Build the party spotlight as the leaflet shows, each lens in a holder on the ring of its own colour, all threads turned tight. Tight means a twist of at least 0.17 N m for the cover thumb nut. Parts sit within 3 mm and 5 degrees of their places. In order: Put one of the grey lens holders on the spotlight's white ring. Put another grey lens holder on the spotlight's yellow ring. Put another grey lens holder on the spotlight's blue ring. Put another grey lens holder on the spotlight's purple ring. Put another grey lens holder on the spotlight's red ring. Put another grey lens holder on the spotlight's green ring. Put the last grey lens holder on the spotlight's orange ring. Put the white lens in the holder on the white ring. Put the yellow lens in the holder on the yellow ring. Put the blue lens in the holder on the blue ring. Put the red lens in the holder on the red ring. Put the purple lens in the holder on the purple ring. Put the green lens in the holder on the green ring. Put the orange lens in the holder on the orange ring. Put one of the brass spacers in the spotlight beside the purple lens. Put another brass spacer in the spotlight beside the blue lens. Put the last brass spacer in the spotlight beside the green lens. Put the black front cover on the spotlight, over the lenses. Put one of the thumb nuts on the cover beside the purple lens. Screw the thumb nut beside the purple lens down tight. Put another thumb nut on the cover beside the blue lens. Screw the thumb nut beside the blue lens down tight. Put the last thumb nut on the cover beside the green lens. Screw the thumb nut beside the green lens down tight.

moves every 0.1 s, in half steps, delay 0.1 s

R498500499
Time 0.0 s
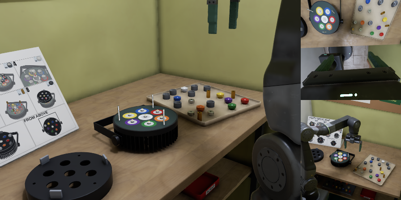C520 R548523457500600500563500577110e559459365

B500496499
B500485498
B499470496
B498456494
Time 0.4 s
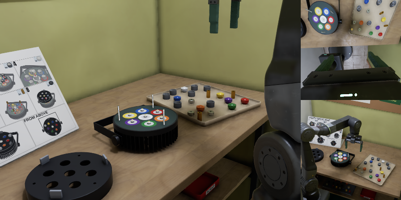C520 R552523461500600500564500577110e563459370

B498447493
B499443492
B499442492
B498446492
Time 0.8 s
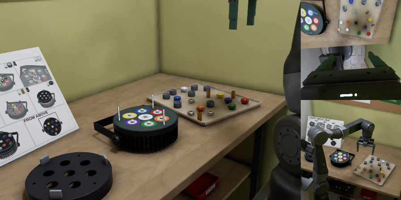C520 R571523481500600500566500575110e579459389

R501498498 B498453493
B499464495
R497498495 B500478497
hold
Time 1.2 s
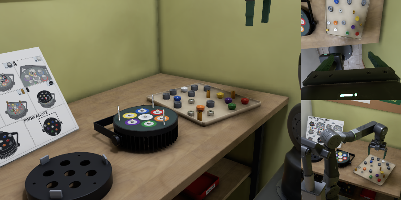C520 R585523493500600500567500574110e591459400

hold
hold
hold
hold
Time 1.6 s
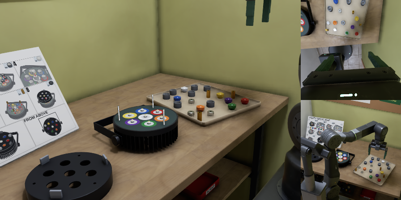C520 R584523493500600500567500574110e591459401

hold
hold
R489516501500500500460
R477536507500500500460
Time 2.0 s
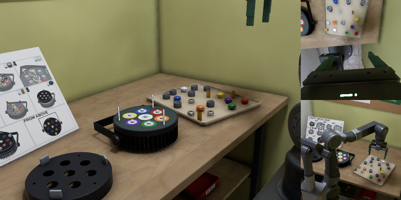C520 R584524493500600500567500574110e590459401

R464558513500500500460
R456570516
R452576518500500500460
R452578518502500501464
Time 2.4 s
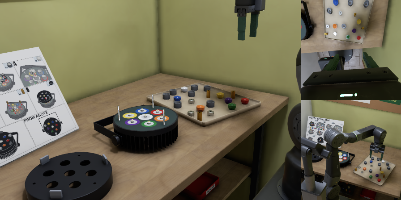C520 R575539497500600499567500574057e588460408

R451580517
R451580517
R451580517
R452578518
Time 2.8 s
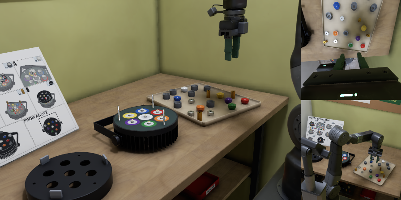C520 R564557501500600500567500574040e582462418

R451578517
R451578517
R458574515
R466568511
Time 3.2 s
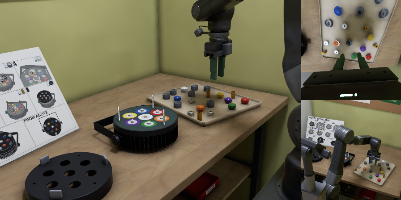C520 R554574505500600500567500574040e574466429

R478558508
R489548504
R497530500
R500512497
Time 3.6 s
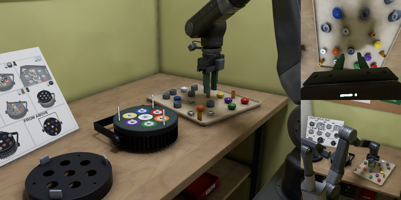C520 R550585506500600500567500574040e570469436

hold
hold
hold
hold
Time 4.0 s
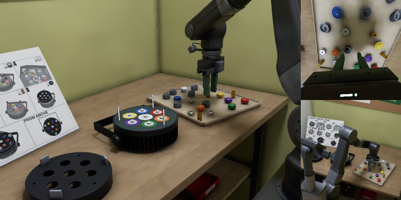C520 R550585506500600500567500574040e570469436

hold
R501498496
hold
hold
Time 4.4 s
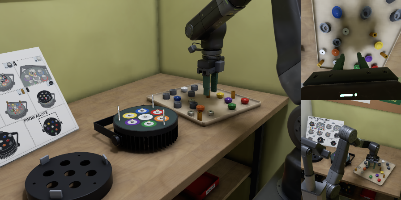C520 R550585506500600500567500574040e570469435

hold
R487498494
R472498490
R459498488
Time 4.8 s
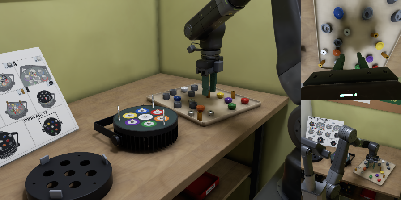C520 R547585505500600500567500574040e569469435

R452498487
R453500488
R462500490
R475498493
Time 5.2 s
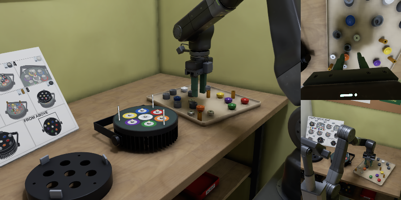C520 R537585503500600500567500574040e565470434

R488498496500500500500
hold
hold
hold
R496518502
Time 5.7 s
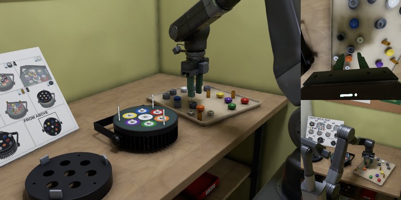C520 R536585503500600500567500574040e564470434

R492538504
R493548502
R497544500
R501528498
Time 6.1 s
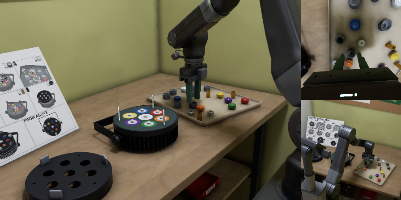C520 R535593504500600500567500574040e560474439

R501512498
R501502498
hold
hold
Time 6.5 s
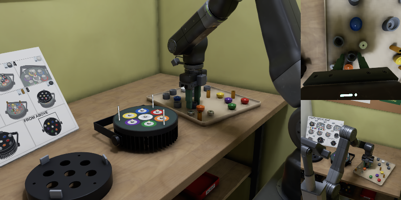C520 R535596504500600500567500574040e560475440

R501498498500500500460
hold
hold
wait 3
R501494498
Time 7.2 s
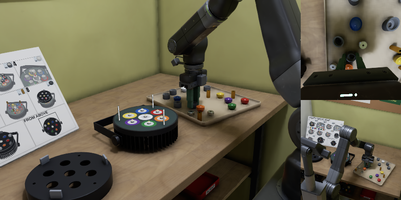C520 R535596504500600500567500574028e560475440

R501474498
R498450496
R491428485
R481418472
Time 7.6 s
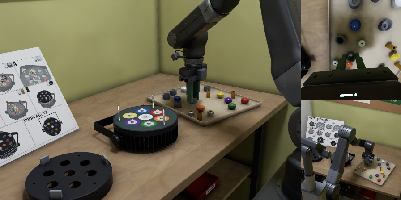C520 R534587503500600500567500574028e563471435

R466424453
R450438437
R445448428
R443454424
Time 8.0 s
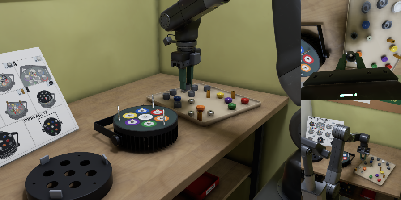C520 R524572490500600500567499574028e566466422

R441460423
R440468422
R438476420
R436486419
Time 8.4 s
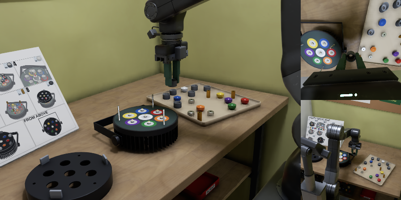C520 R510565473500600501567499574028e566464413

R435494418
R436498419
R445506428
R454516438
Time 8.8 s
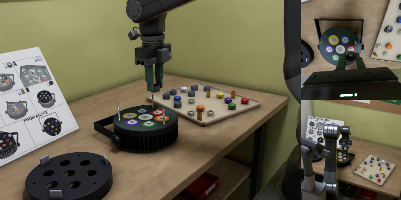C520 R497565456501600501567499574028e563464408

R470530461
R486542482
R497548495
R501546498
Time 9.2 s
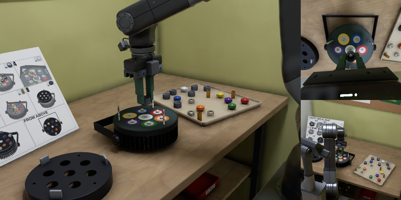C520 R492573451500600500567500574028e558465408

R503530500
R503512500
hold
R500500500
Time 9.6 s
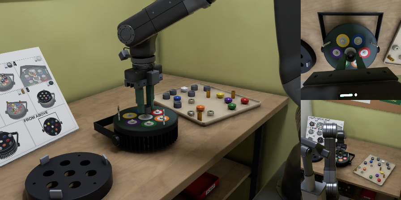C520 R492578451500600500567500574028e556466409

R500500500
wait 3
R503498500
R504498501
hold
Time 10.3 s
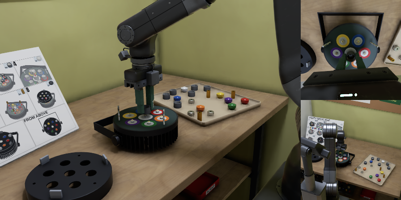C520 R492578451500600500567500574028e556466409

hold
hold
R501504498
R500510500
R500514500
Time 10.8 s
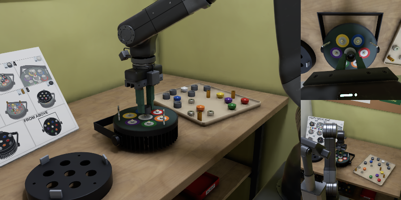C520 R492578451500600500567500574028e555467409

R501512498
R503510500
R504510501
hold
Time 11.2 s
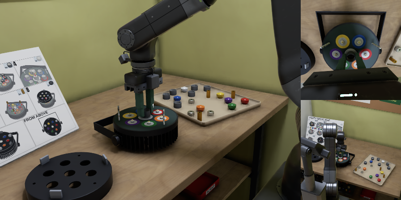C520 R492581451500600500567500574028e554467410

hold
hold
R504502501501500498512
hold
R504502501500500500500
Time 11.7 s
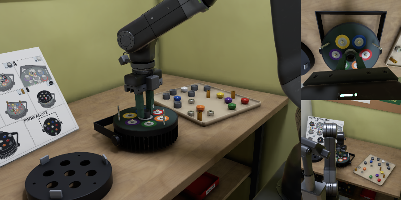C520 R492581451500600500567500574028e554467410

hold
hold
hold
R501486498
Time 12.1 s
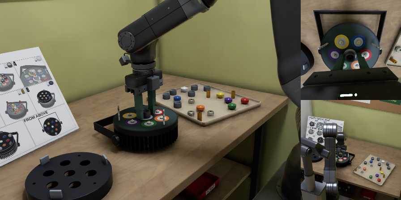C520 R492582451500600500567500574040e554467410

R501466498
R503444502
R507424511
R516430531500504500500
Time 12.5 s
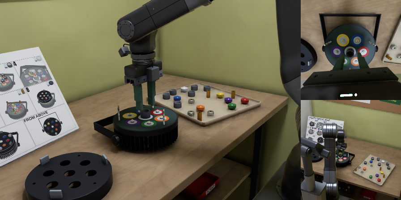C520 R493570452500600500567500574040e559465408

R531458560500508500500
R541482581500510500500
R544496586500512500500
R544504586500512500500
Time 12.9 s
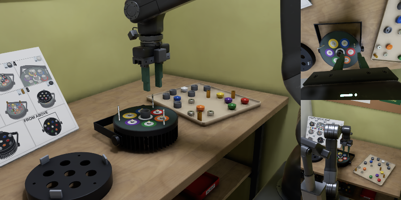C520 R500565467500600500572500569040e562465412

R543510588501512498500
R543518585501510498500
R541524583502510501500
R542532582502512501500
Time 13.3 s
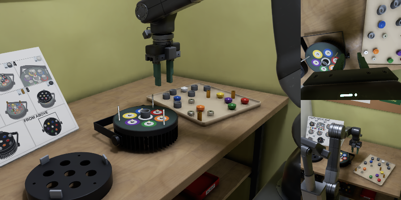C520 R509569486500600500578500563040e560467422

R542536579501512498500
R539540574501510498500
R533540567503510500500
R527542550502508501500
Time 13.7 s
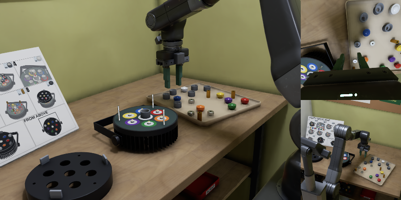C520 R518577503500600500583500556040e558472434

R516544528
R507536511
R503520502
R501506498
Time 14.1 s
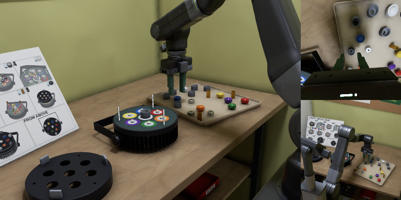C520 R520585507500600500583500555040e556475439

hold
hold
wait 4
R500498497
hold
